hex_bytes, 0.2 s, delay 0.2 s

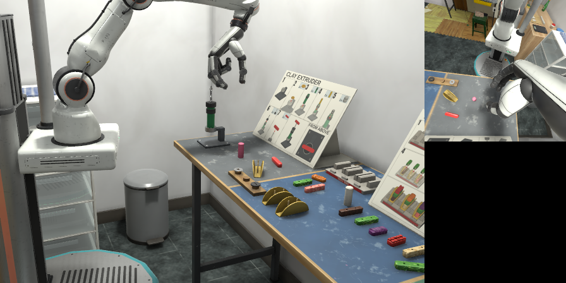R 77 285 1543, 30 92 -27, -95 28 -11, 43, tips 21 34 176, 34 99 178, 9 98 177, -14 57 94, -30 55 84. Base. Camera 549, 0 32 95, 100 -1 0

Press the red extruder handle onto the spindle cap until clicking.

8037EC816800800800AEC8008008008008008008008008008008008008008008009E873E800
